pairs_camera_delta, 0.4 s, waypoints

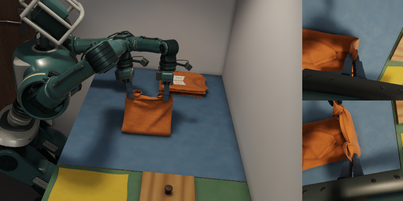R -81 -22 1479, 17 93 34, -6 35 -93, 6. L 61 -11 1483, -4 93 36, -5 35 -93, 5. Base. Camera 1708, 8 -85 -51

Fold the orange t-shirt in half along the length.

R: position x=-2 y=+13 z=-22 rotation rx=-0.5 ry=+1.9 rz=+0.8 grip=-2 | L: position x=-2 y=+16 z=-27 rotation rx=-0.3 ry=+1.9 rz=+1.0 grip=-2 | base forward=+1 left=+11 turn_left=+2.2
